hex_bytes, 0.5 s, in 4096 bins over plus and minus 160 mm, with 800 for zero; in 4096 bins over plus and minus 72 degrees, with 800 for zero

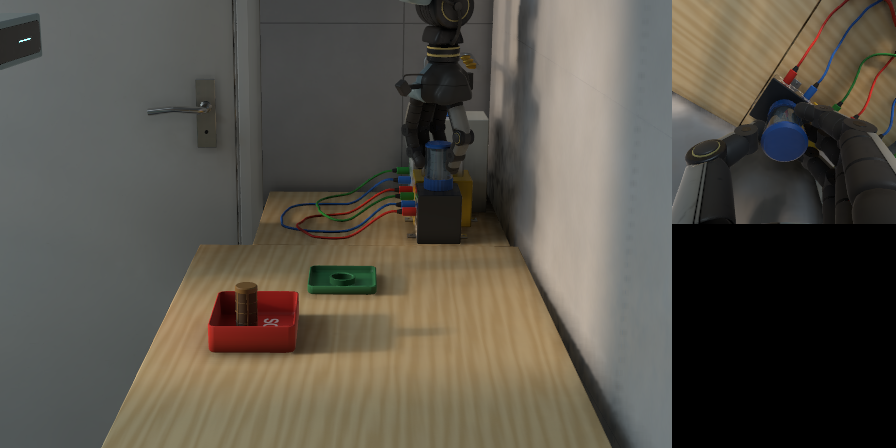R 192 434 2009, 0 100 0, -52 0 85, 44, tips 0 -34 175, 30 22 176, 0 33 178, -30 15 174. Base. Camera 585, 0 27 96, 100 0 0

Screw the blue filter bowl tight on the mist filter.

8018008047FE7F5D7ECFF8008008008008008008008188028008008007FE8007FF
